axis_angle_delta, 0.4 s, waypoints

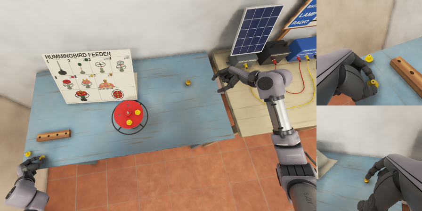R 521 -331 228, -9 62 -78, 99 0 -11, 32, tips 15 14 125, 23 78 126, 5 44 74, -11 40 66, -27 38 59. L 329 579 29, 56 -22 -80, -21 -97 12, 3, tips 15 -35 125, 22 -61 126, 5 -44 74, -11 -40 66, -27 -37 60. Base. Camera 215 -8 855, 36 -5 -93, -15 -99 0

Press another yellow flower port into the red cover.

right position: 0.0 0.0 0.0; rotation: -0.07 0.32 0.95 0.2; gripper: 3.3; thumb: 0.0 -0.1 0.0; index: 0.0 0.0 0.0; middle: 0.0 0.0 0.0; ring: 0.0 0.1 0.0; little: 0.0 0.0 0.0
left position: 0.0 0.0 0.0; rotation: -0.48 -0.06 -0.88 0.4; gripper: 0.0; thumb: 0.1 -1.3 -0.5; index: -0.1 1.2 -0.5; middle: 0.0 0.0 -0.3; ring: 0.0 0.0 -0.3; little: 0.0 0.0 -0.3
base: 0.0 0.0 0.0
